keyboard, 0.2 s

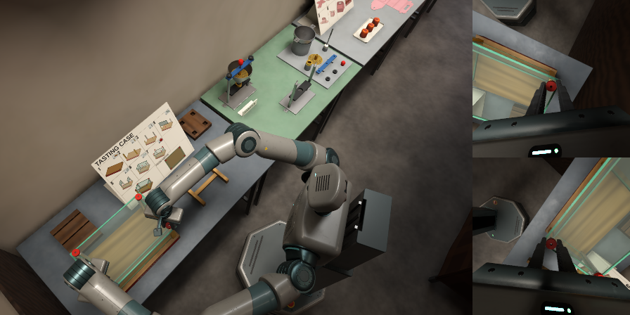R -186 1253 383, 0 100 0, -98 0 20, 26. L -382 1253 156, 0 100 0, -14 0 -99, 26. Base. Camera 1437, 5 87 48, 100 -6 0

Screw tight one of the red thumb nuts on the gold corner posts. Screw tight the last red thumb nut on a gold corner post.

R> d1 q16 z14 L> r1 q16 z14
